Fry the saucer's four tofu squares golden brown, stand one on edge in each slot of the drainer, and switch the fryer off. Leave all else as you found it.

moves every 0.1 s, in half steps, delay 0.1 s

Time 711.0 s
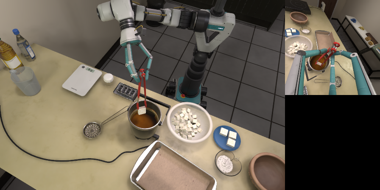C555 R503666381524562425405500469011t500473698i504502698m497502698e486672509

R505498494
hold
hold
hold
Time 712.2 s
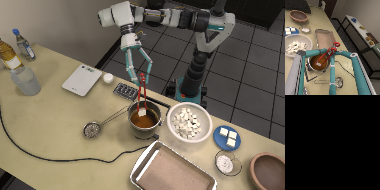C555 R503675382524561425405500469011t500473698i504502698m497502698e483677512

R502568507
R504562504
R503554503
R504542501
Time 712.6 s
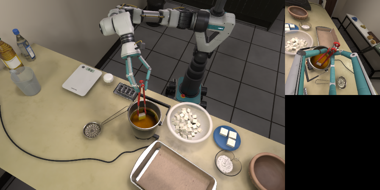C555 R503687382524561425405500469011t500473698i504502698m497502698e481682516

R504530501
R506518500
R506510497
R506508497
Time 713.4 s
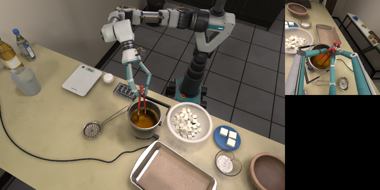C555 R504693381524561425405500469011t500473698i504502698m497503698e481685516

R503498500
hold
hold
hold
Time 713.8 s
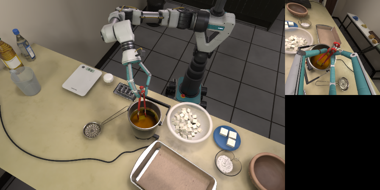C555 R504693381524561425405500469011t500473698i504502698m497503698e481685516

hold
Rt500516496i480489491m521487489
Rt500513497i484491493m518489492
Rt500511498i486492494m515491493
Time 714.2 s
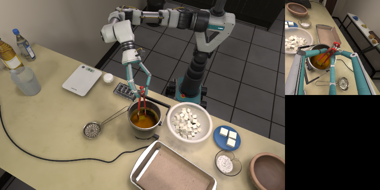C555 R504693381524561425405500469011t500473698i504502698m497503699e481685516

Rt500509498i488493495m513491494
Rt500509498i489494495m512492494
Rt500508498i490495496m511493495
Ri491495496
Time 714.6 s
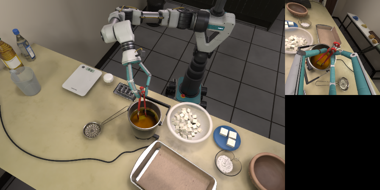C555 R504693381524561425405500469012t500472699i504502698m496503699e481685516

Rt500508499m510493496
R504492504t500508499i492495497
R504488504m510494496
R503478503
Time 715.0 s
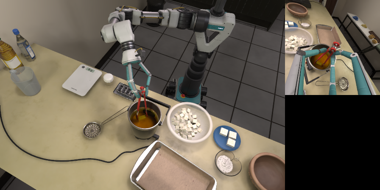C555 R504692381524561425405500469014t500471699i505503698m496504699e481685516

R504468501t500508498m509493495e504486496
R504448501
R504430504
R503406503i492495497m509493496
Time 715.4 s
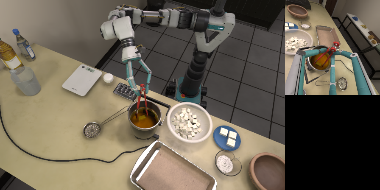C555 R504685381524561425405500469014t500470699i505503699m496504699e482681514

R506392503
R510386501
R520388499500504500500
R538404494500508500500
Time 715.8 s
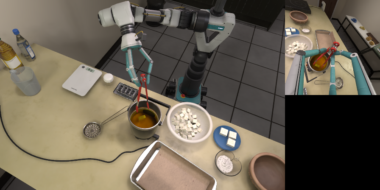C555 R504667380524561425405500469014t500470699i505503699m496504699e486673508

R556424489499512501500e527450476
R580454483499516501500e523458480
R601476478499520501500e523460483
R616500473500524500500
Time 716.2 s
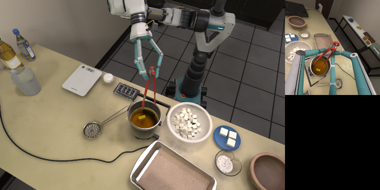C555 R516658377517562423402500478014t500470699i505503699m496504699e491664504

R627512470500526500500
R633518467500526500500
R634518468500526500500
R634518468500528500500
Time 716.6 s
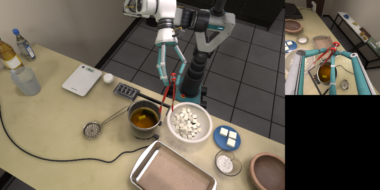C555 R537661371505562422400500493014t500470699i505503699m496504699e498657498

R634520468500528500500e570446447
R634520468500528500500e582444442
R634520468499528499500e592446437
R633520467499526499500e603452434
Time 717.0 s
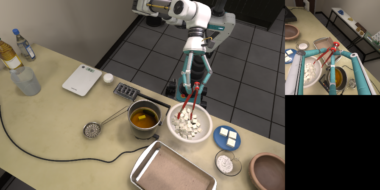C555 R559665365492562422401500510014t500470699i505503699m496504699e512646488

R633520467499526499500e613458432
R633520467500528500500
R633520467499528501500
R633520467499528501500
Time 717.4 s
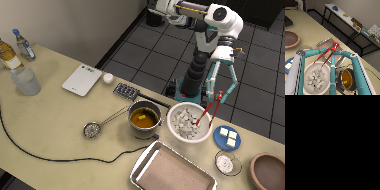C555 R580669359479562424404500526014t500470699i505503699m496504699e534639476

R630522467499526501500
R623526468500524500500
R612534472499520499500
R597544477499516499500
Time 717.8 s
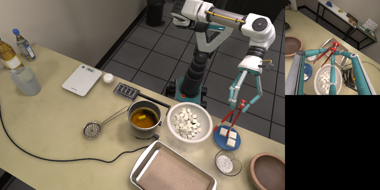C555 R601674353468562428409500540014t500470699i505503699m496504699e560639466

R580554481497512500500
R563564484499508501500
R550572489
R541576491
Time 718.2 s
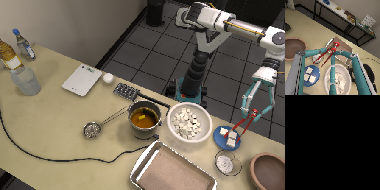C555 R613684350464562430411500546014t500470699i505503699m496504699e573645460

R535574494
R531564496
R527552497
R520536499
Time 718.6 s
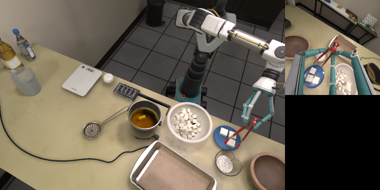C555 R618697348464562430411500546014t500470699i505503699m496504699e576649457

R513522501
R507512501
hold
hold
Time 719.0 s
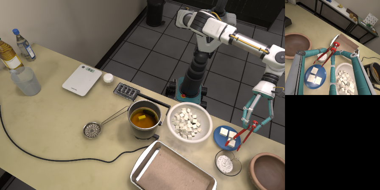C555 R619700348464562430411499546014t500470699i505503699m496504699e577651456

hold
R503496503
hold
R503498503
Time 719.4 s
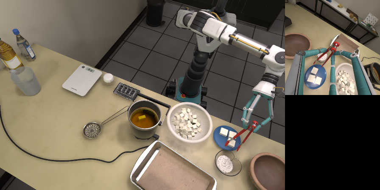C555 R619700348464562430411500546014t500470699i505503699m496504699e577651456

R503502503
R503508503
R503514503
R502520504499500499500
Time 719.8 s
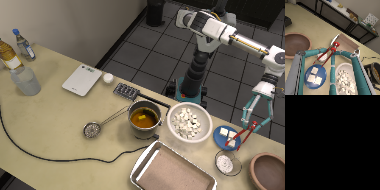C555 R619702348464562430411500546014t500470699i505503699m496504699e577651456

R503522506
R505520510
R509516514
R509512517
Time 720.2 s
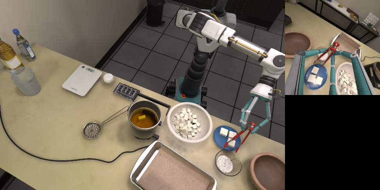C555 R620705349464561430411500546014t500470699i505503699m496504699e576652456

R509506517
R508502515
R508498512
R506498511
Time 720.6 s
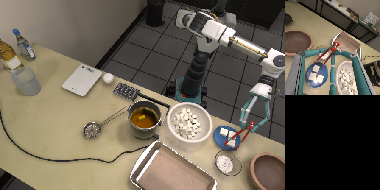C555 R621707351464561430411500546014t500470699i505503699m496504699e576651456

hold
hold
hold
hold
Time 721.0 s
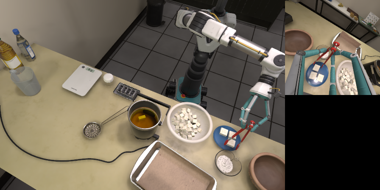C555 R621707352464562430411500546014t500470699i505503699m496504699e576651456

hold
hold
R501498501
hold
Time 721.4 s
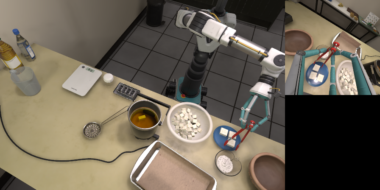C555 R621707352464562430411500546014t500470699i505503699m496504699e576651456

hold
Rt500513497i487492494m515490493
Rt500518495i482489490m520487489
Ri481489490m521487489
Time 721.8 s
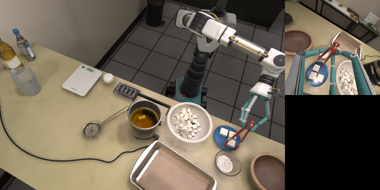C555 R621707352464562430411500546012t500473698i504502698m496503699e576651456

Rt500516496i481489491m521487489
R502494504
R502492504
R503484503
